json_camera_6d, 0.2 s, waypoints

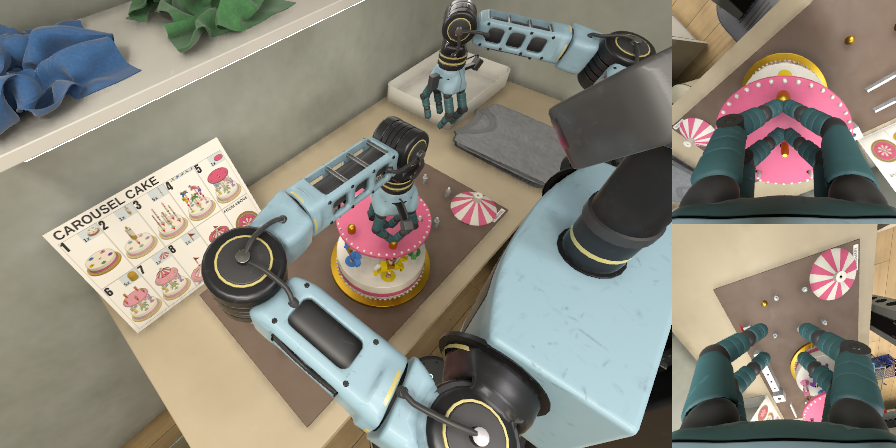R 261 -270 884, 6 61 79, 48 68 -56, 31, tips 18 -24 131, 19 24 131, -19 24 131, -19 -24 131. L 113 12 722, 6 62 78, -99 15 -4, 0, tips 19 5 130, 19 -7 130, -19 -5 131, -19 6 131. Base. Camera 1664, -6 -61 -79
{"right": {"position": [0.261, -0.270, 0.884], "rotation": [0.878, -0.408, 0.252, 0.476, 0.677, -0.562], "gripper": 0.031, "thumb": [0.018, -0.024, 0.131], "index": [0.019, 0.024, 0.131], "middle": [-0.019, 0.024, 0.131], "ring": [-0.019, -0.024, 0.131]}, "left": {"position": [0.113, 0.012, 0.722], "rotation": [0.143, 0.768, -0.624, -0.988, 0.150, -0.042], "gripper": 0.000, "thumb": [0.019, 0.005, 0.130], "index": [0.019, -0.007, 0.130], "middle": [-0.019, -0.005, 0.131], "ring": [-0.019, 0.006, 0.131]}, "base": [0.000, 0.000, 0.000]}

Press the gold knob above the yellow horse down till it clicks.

{"right": {"position": [0.260, -0.270, 0.885], "rotation": [0.877, -0.409, 0.251, 0.476, 0.675, -0.563], "gripper": 0.032, "thumb": [0.018, -0.024, 0.131], "index": [0.019, 0.024, 0.131], "middle": [-0.019, 0.024, 0.131], "ring": [-0.019, -0.024, 0.131]}, "left": {"position": [0.109, 0.019, 0.731], "rotation": [0.144, 0.775, -0.615, -0.988, 0.149, -0.044], "gripper": 0.000, "thumb": [0.019, -0.001, 0.129], "index": [0.019, 0.003, 0.127], "middle": [-0.019, 0.004, 0.127], "ring": [-0.019, -0.003, 0.127]}, "base": [0.000, 0.000, 0.000]}
